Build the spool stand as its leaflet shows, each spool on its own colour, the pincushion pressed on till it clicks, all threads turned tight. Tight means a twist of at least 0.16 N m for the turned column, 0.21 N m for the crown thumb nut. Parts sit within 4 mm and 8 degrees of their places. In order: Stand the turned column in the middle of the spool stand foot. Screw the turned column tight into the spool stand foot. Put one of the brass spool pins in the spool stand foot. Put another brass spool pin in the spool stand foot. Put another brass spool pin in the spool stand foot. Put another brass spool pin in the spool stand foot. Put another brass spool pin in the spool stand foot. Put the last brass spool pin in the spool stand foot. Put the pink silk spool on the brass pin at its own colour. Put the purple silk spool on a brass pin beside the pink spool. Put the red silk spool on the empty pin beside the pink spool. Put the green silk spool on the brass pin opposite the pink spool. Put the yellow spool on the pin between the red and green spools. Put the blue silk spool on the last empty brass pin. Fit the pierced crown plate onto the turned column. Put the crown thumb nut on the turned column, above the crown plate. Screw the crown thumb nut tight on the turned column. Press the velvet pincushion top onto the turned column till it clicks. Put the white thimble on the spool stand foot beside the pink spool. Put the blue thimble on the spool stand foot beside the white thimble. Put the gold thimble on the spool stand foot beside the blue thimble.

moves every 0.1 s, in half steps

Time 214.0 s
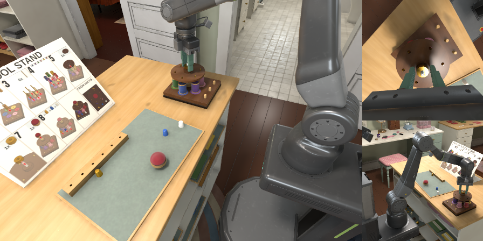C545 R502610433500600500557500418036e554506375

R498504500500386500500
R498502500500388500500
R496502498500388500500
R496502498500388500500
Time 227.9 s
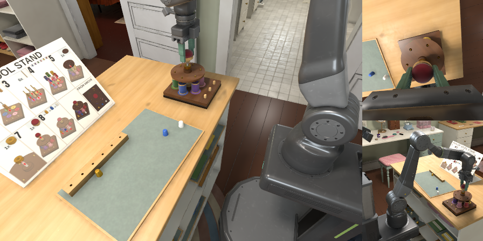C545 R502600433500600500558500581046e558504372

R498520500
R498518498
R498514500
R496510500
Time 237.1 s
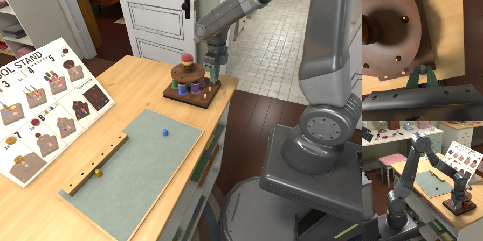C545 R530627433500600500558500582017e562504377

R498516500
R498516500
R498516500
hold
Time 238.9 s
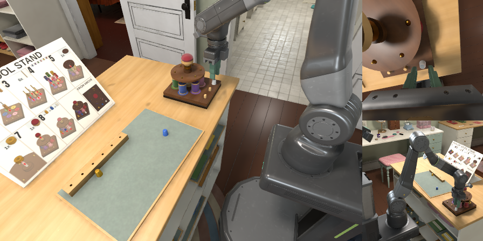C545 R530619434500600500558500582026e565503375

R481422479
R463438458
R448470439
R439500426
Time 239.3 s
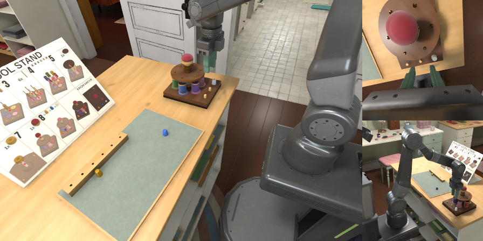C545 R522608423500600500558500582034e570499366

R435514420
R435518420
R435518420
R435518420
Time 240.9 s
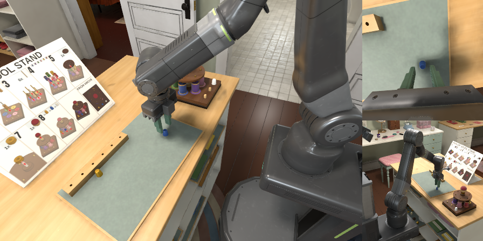C545 R481628370500600500558500582034e542508350

hold
hold
R496520500
R496536500
R496540500
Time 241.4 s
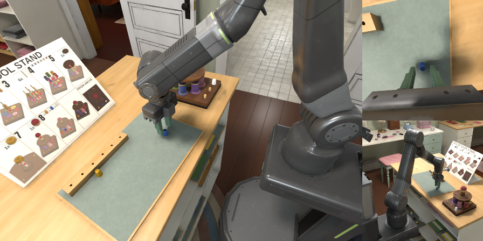C545 R480631370500600500558500582034e540510351

R496534498
R498520498
hold
hold
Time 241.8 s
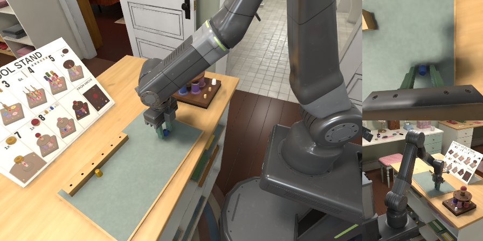C545 R481635370500600500558500582034e538511351

R496504500500500500474
R496504500
hold
hold
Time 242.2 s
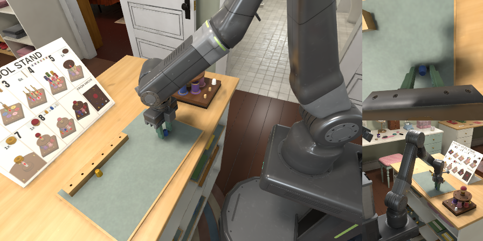C545 R480636370500600500558500582022e537511351

hold
hold
R498500500
R502486504
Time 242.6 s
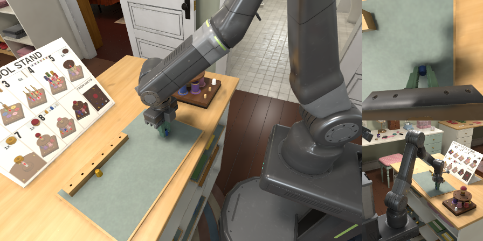C545 R481635370500600500558500582017e538511351

R509474515
R528472536
R546474557
R556480570
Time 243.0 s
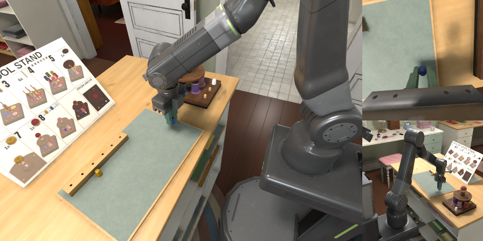C545 R488628379500600500558501582017e545507354

R559484574
R561486574
R561486574
R559486574
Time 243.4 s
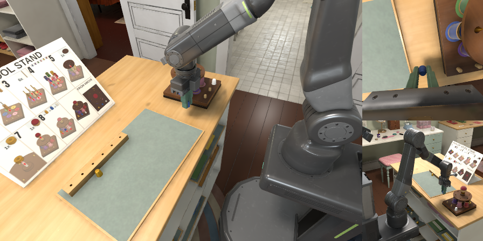C545 R502624396499600499558501582017e555503360

R559486576
R561486576
R559484574
R558486570
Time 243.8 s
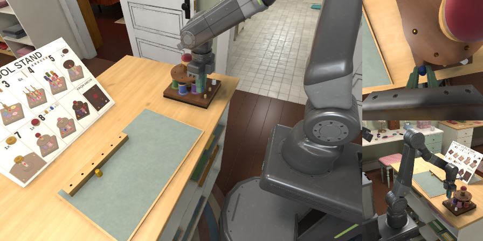C545 R516621412499600499558501582017e562501365

R552488565
R539490551
R524494534
R509500515
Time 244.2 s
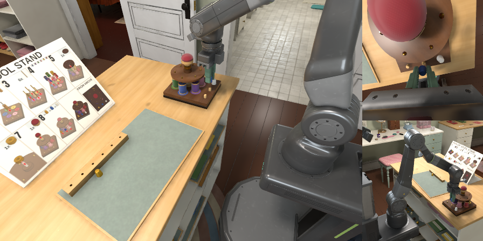C545 R524618422500600500558500582017e566501368

hold
hold
R498522500
R498538500
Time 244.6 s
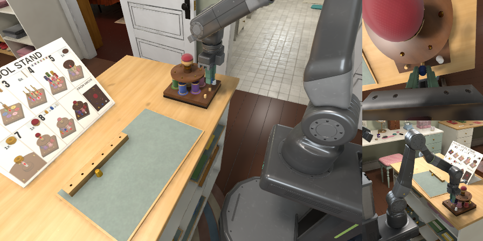C545 R524621422500600500558500582017e566501369

R498536502
R498524500
R498520498
R496520498
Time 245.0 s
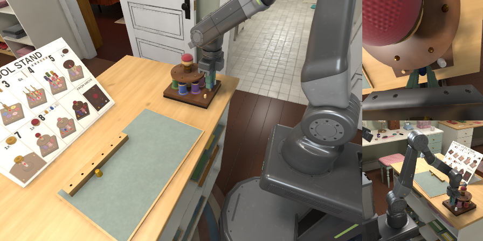C545 R524626422500600500558500582017e562502371

R496518500
R496516500
R496516500
R498516500
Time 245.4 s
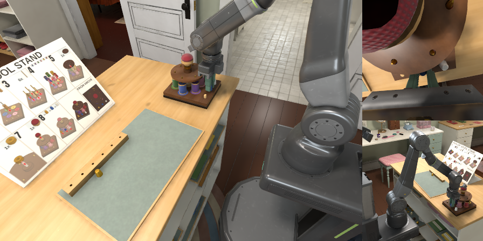C545 R524629422500600500558500582017e560503373

hold
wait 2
R496504498500500500510
R496504498500500500509
hold
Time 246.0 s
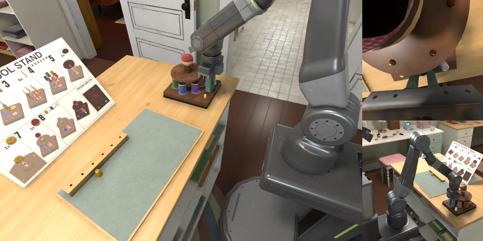C545 R524630422500600500558500582017e560504373

hold
hold
hold
R498498500
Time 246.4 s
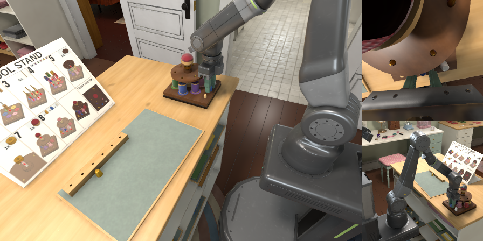C545 R524630422500600500558500582026e560504373

R498482500
R496460500
R492432495
R485414487500500498508
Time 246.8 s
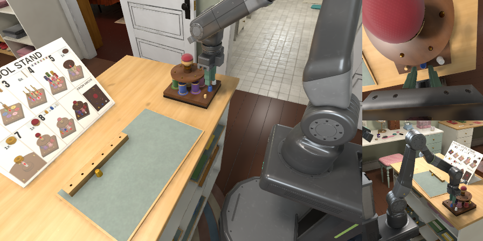C545 R523618422500600500558500582026e565501369

R464426466
R441450446
R426480433500498500500
R421502427
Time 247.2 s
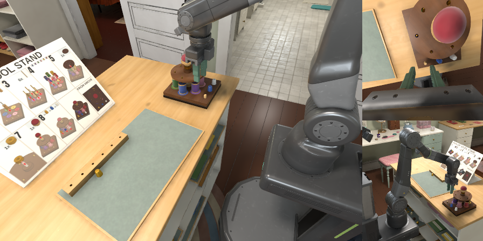C545 R511609410500600501557499582034e568499362

R419514425
R419516425
R419518425498498500500
R421520425
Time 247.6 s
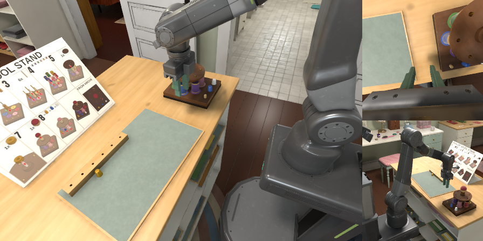C545 R495611393501600501556499583034e560501358

R419520425
R419518425
R419518425
R421518425
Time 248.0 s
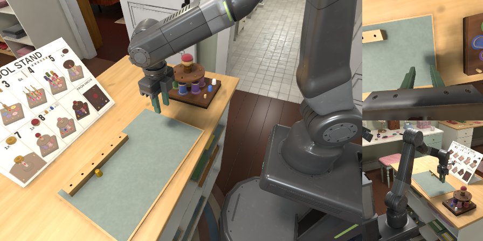C545 R478614377501600500556499583034e549505354

R421518425500498502500
R419518425
R419518425498498500500
R419518425
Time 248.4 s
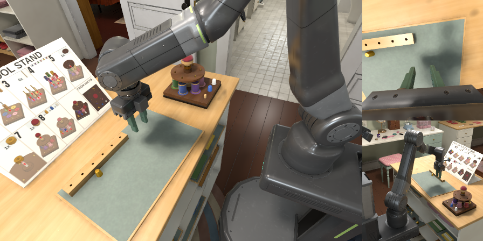C545 R461617360501600500555499583034e537512347

R421518425
R421518425
R421518427500498500500
R419518427
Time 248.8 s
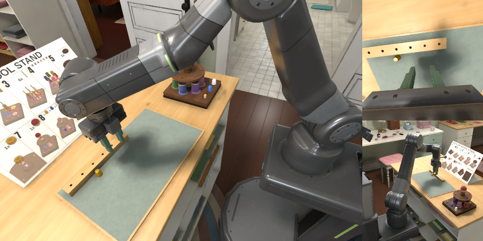C545 R444621344501600500554499584034e524521340

R423522427
R430528433
R453534457500498502500
R473534478
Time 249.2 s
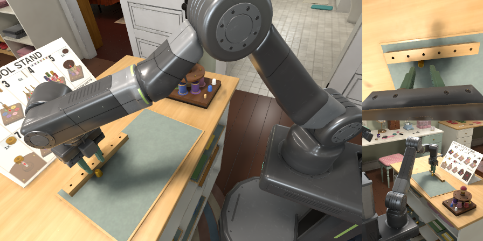C545 R433626333501600501554499584034e514532333

R488522493
hold
hold
hold
R498520500
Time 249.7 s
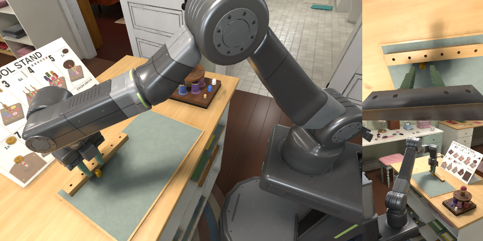C545 R432628332500600500554500584034e513533332

R498536500
R496540500
R496534498
R496522498
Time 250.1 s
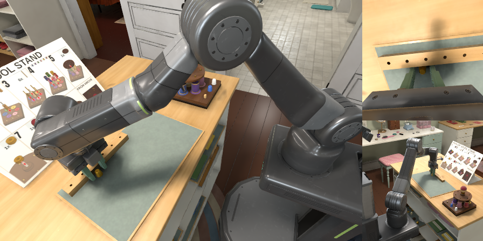C545 R432635332500600500554500584034e511536332

hold
hold
R498504500498500500474
hold
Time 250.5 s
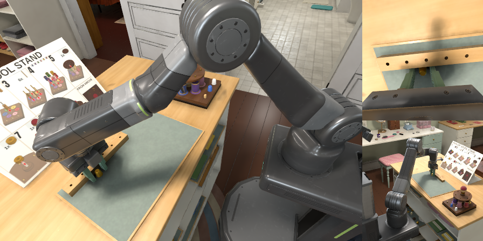C545 R432636332500600500554500584034e511536332

R496502500
hold
hold
hold
R496502500
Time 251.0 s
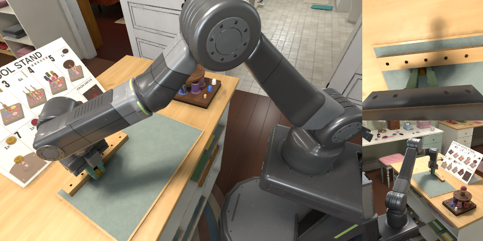C545 R432635332500600499554501584017e511536332

R496484500
R496462500
R498436500
R506422506
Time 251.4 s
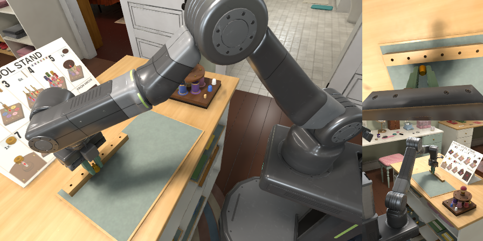C545 R432627332500600499554501584017e513532333

R528432528
R553458551500502498500
R568482564
R574498567
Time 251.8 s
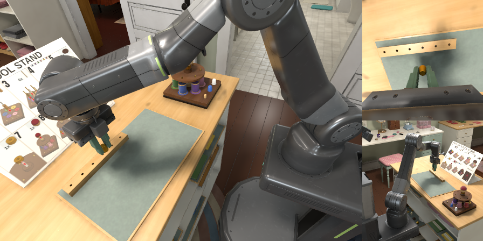C545 R443616342500600499555501584017e524521338

R574506569
R574506569502502500500
R574506569
R574506569
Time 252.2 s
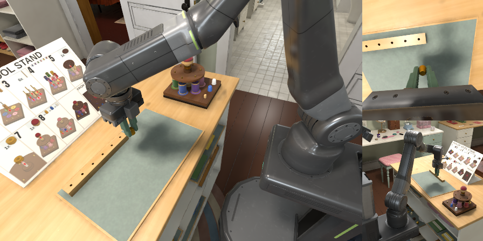C545 R460616358499600500555501583017e535512345

R574506569500502498500
R574506569
R574506569
R574506569
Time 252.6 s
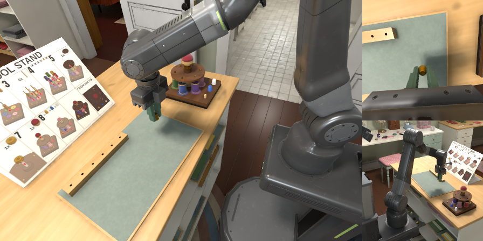C545 R477617373500600499556501583017e546507352

R574506569502502498500
R574504569
R574504569
R574506569500502500500
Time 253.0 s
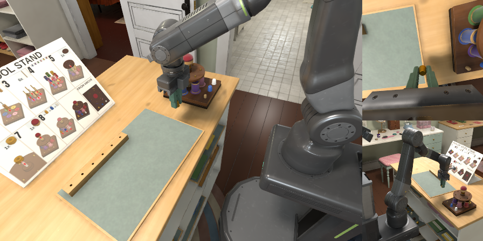C545 R494618388500600500557500582017e555503357

R574506569
R574504569
R572506567
R566506560502502498500
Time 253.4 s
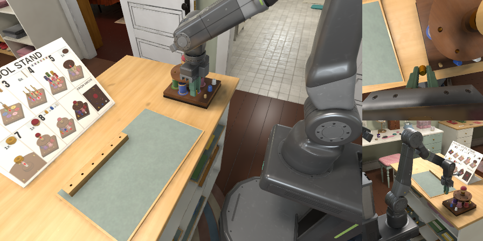C545 R510618404499600499557501582017e563501362

R549504545
R530502530
R513504515
hold
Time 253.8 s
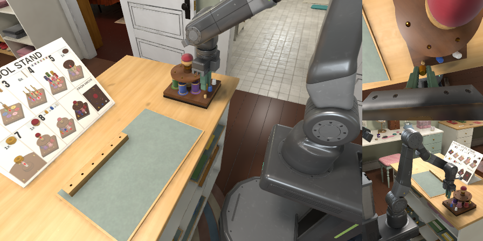C545 R519619411500600500558500581017e567500363

hold
R496502500
hold
hold
R496520500
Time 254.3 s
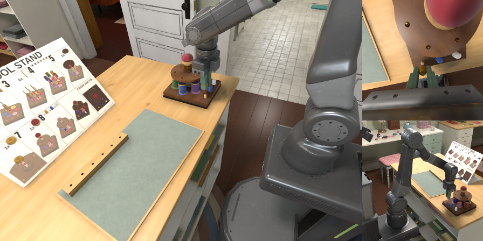C545 R518619411500600500558500582017e566500363

R496538500
R496536500
R498526500
R498520500
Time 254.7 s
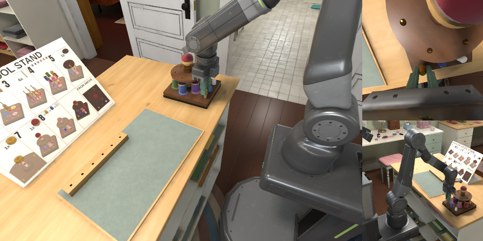C545 R518626411500600500558500581017e562502366

R498518500
R496518498
R496516498
R496516500
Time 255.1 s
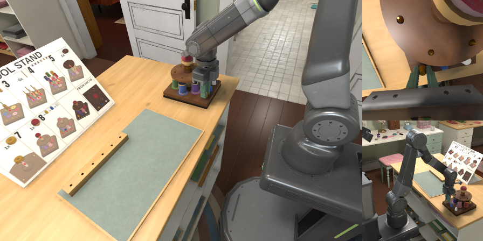C545 R518629411500600500558500582017e560502367

R498516500
hold
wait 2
R496504500500500500510
R496504500500500500509
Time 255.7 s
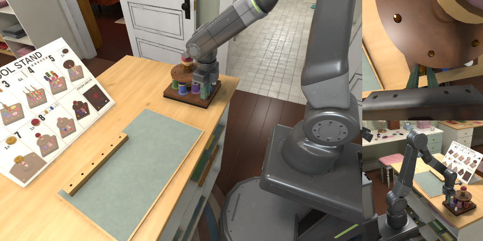C545 R518630411500600500558500581017e559503368

hold
hold
hold
R498502498
R498494498
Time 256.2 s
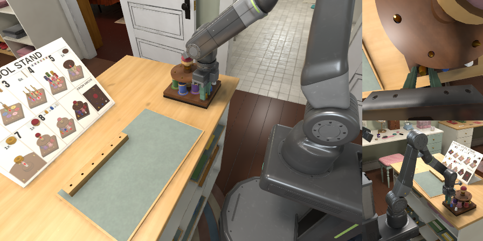C545 R518630411500600500558500581026e559503368

R496478498
R496456500
R496436500
R498424500
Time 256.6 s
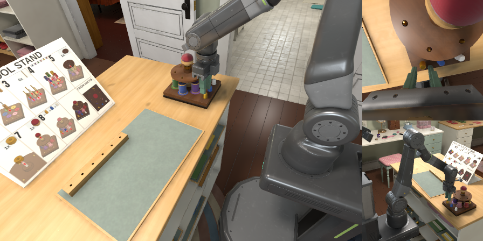C545 R518621411500600500558500581026e565500364

R498418500
R496418500500500498540
R496418500500500498540
R496420500500500500540
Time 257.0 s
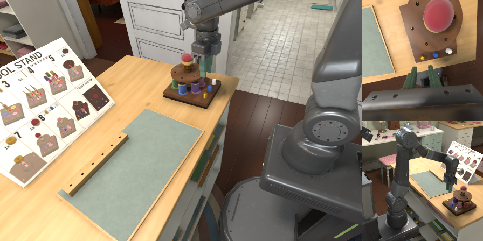C545 R518602411500600500558500582026e576498359

R496422500498500500540
R496434500498500498540
R496456500500500498540
R496476498500500500540
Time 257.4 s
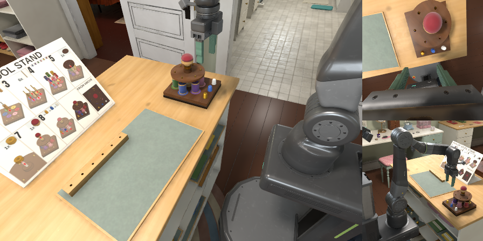C545 R518587411500600500558500582066e581497356

R496492498500500500540
R496502500500500500540
R496504500500500500521
hold
